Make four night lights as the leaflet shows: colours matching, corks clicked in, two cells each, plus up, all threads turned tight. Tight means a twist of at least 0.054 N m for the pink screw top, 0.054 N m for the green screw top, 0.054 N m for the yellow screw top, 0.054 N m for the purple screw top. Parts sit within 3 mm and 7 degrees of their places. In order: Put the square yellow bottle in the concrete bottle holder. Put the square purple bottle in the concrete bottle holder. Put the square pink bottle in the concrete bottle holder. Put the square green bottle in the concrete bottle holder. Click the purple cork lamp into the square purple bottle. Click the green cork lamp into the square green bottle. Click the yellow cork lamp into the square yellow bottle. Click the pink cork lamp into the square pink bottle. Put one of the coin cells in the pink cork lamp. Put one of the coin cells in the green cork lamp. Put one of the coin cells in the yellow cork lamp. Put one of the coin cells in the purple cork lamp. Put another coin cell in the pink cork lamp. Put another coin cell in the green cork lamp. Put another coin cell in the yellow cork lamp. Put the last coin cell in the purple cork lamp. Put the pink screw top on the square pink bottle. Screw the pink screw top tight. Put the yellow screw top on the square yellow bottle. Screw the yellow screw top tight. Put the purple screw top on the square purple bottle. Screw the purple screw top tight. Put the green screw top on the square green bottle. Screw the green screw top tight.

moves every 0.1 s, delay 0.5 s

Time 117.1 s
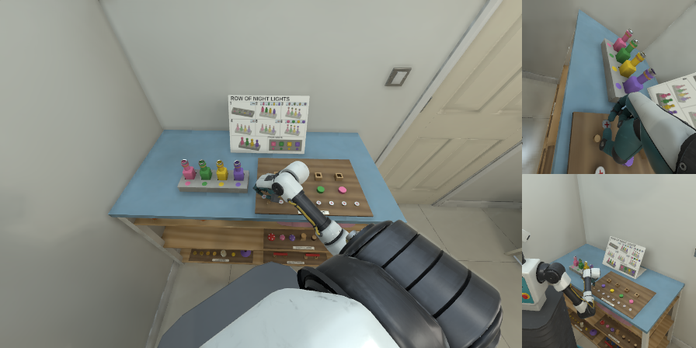C549 R504656354500600501415499552006t518532607i518561608m506544564r490541558l478541552e568627277 E468549

R444480517
R445482519
R445482522
R446483524
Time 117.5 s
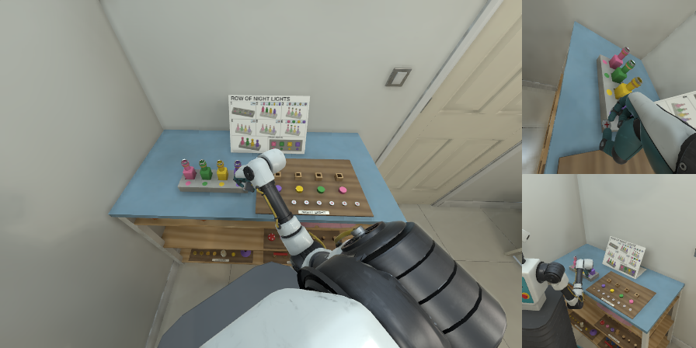C549 R483646357500600499415501552006t518532607i518561608m506544564r490541558l478541552e537632281 E468549

R446483526
R447484526
R447485527
R448485527
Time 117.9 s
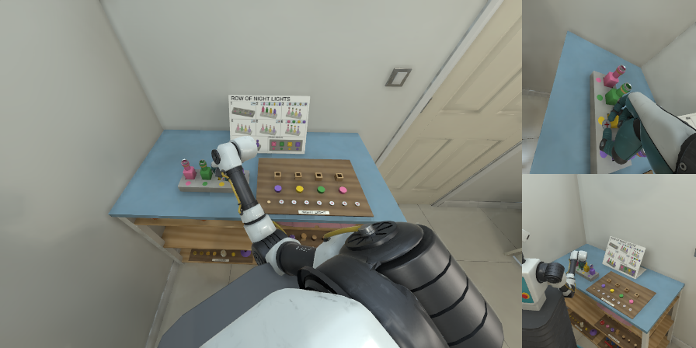C549 R462639364501600499414501552006t518532607i518561608m506544564r490541558l478541552e511625286 E468549

R453488525
R458491522
R467497516
R479502510
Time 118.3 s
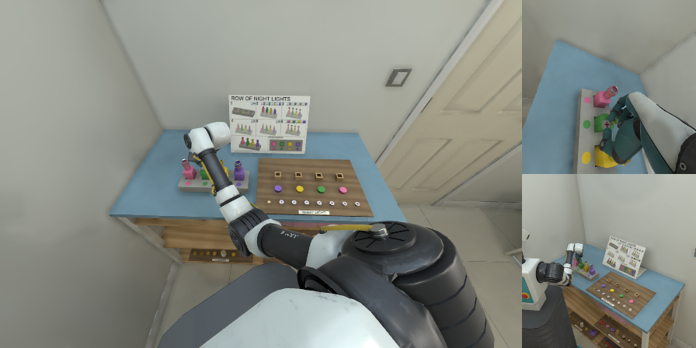C549 R441633374501600499414502552006t518532607i518561608m506544564r490541558l478541552e496612295 E468549

R490506505
hold
hold
hold
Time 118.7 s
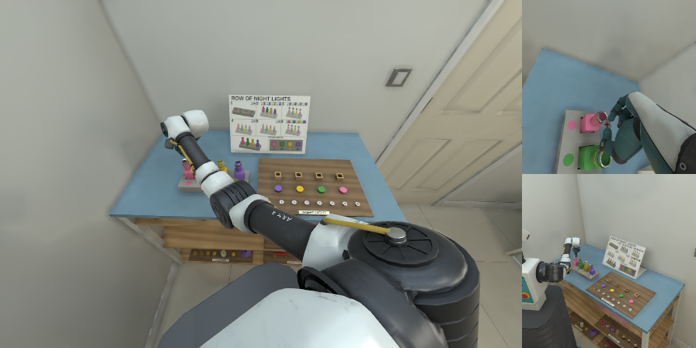C549 R423629384502600499414502551006t518532607i518561608m506544564r490541558l478541552e486594305 E468549

hold
R500499498
hold
hold
